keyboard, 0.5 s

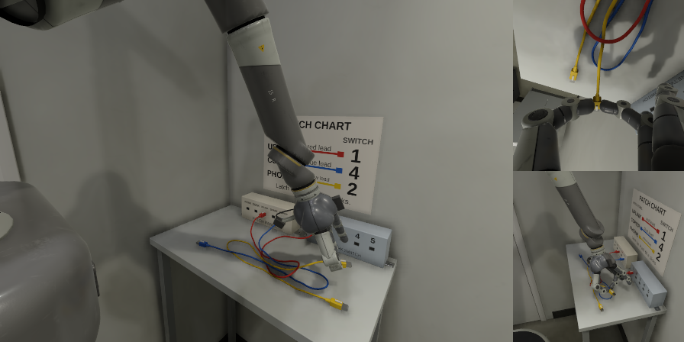R 196 338 504, 43 90 -7, 21 -3 98, 7, tips 0 -18 158, 30 106 171, 0 12 160, -30 94 177. Camera 421, 0 23 97, 100 -1 0

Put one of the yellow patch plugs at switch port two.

> a5 w21 q20 x7
